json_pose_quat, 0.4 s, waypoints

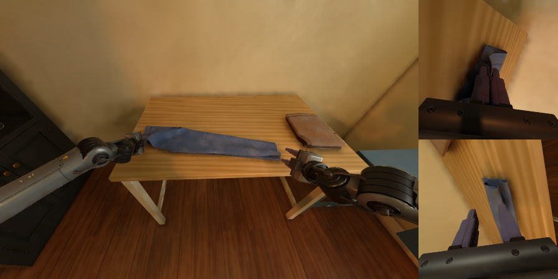R 597 -299 896, 85 7 -52, -52 20 -83, 36. L 725 350 845, 84 13 -53, 52 8 85, 7. Base. Head 2 45. Camera 241 3 1334, 71 2 -71, 3 -100 0
{"right": {"position": [0.597, -0.299, 0.896], "rotation": [0.399, -0.562, 0.665, -0.286], "gripper": 0.036}, "left": {"position": [0.725, 0.350, 0.845], "rotation": [0.317, 0.568, 0.664, 0.370], "gripper": 0.007}, "base": [0.000, 0.000, 0.000], "head": [0.034, 0.785]}

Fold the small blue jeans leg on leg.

{"right": {"position": [0.598, -0.299, 0.896], "rotation": [0.398, -0.561, 0.667, -0.287]}, "left": {"position": [0.737, 0.360, 0.873], "rotation": [0.303, 0.603, 0.660, 0.329], "gripper": 0.004}, "head": [0.032, 0.785]}
